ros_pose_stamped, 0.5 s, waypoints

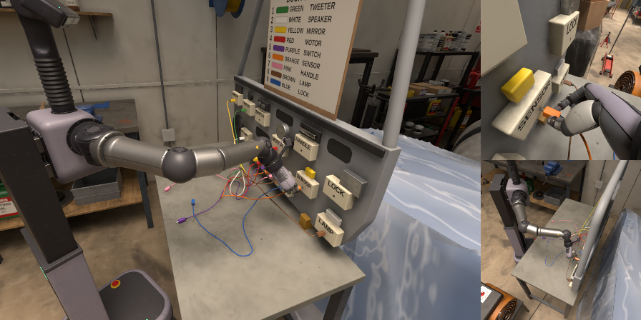R 506 -594 174, 63 -13 -76, -49 -83 -27, 3, tips 13 27 104, 14 48 105, 5 38 53, -8 36 47. Base. Camera -179 -885 673, 69 55 -48, 63 -77 3
pose: {position: {x: 0.5057, y: -0.5937, z: 0.1737}, orientation: {x: -0.894, y: 0.286, z: -0.342, w: 0.039}}
gripper: {position: 0.0029}
thumb: {thumb_x: 0.0131, thumb_y: 0.0275, thumb_z: 0.1038}
index: {index_x: 0.0135, index_y: 0.0482, index_z: 0.1053}
middle: {middle_x: 0.0052, middle_y: 0.0377, middle_z: 0.0528}
ring: {ring_x: -0.0084, ring_y: 0.0363, ring_z: 0.0465}
base: {forward: 0.0000, left: 0.0000, turn_left: 0.000}

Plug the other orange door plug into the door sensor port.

pose: {position: {x: 0.5094, y: -0.5958, z: 0.1736}, orientation: {x: -0.894, y: 0.286, z: -0.343, w: 0.038}}
gripper: {position: 0.0000}
thumb: {thumb_x: 0.0155, thumb_y: 0.0453, thumb_z: 0.0969}
index: {index_x: 0.0167, index_y: 0.0303, index_z: 0.0976}
middle: {middle_x: 0.0052, middle_y: 0.0377, middle_z: 0.0527}
ring: {ring_x: -0.0084, ring_y: 0.0359, ring_z: 0.0469}
base: {forward: 0.0000, left: -0.0001, turn_left: 0.000}
